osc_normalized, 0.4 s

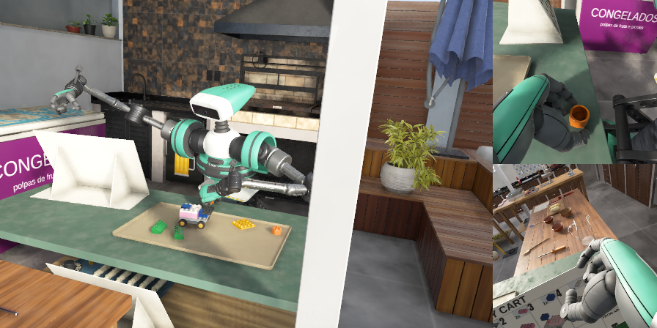R 580 -421 339, 20 80 -57, 97 -25 -1, 22, tips 16 21 106, 17 73 107, 6 44 74, -10 40 66, -22 39 59. L 311 113 17, -59 -33 -74, -46 89 -3, 26, tips 15 -19 124, 15 -76 125, 6 -44 74, -10 -40 66, -21 -39 60. Base. Camera 1514 989 568, -83 -49 -25, -52 85 7

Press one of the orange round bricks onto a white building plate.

[0.000, 0.000, 0.000, 0.000, 0.000, 0.000, 0.53, 0.000, 0.000, 0.000, 0.000, 0.000, 0.000, 0.000, 0.000, 0.000, 0.000, 0.000, 0.000, 0.000, 0.000, 0.000, 0.000, 0.000, 0.000, 0.000, 0.000, 0.000, 0.68, 0.001, -0.027, 0.000, 0.000, 0.033, 0.000, 0.000, 0.000, 0.000, 0.000, 0.000, 0.000, 0.000, 0.000, 0.000, 0.000, 0.000, 0.000]
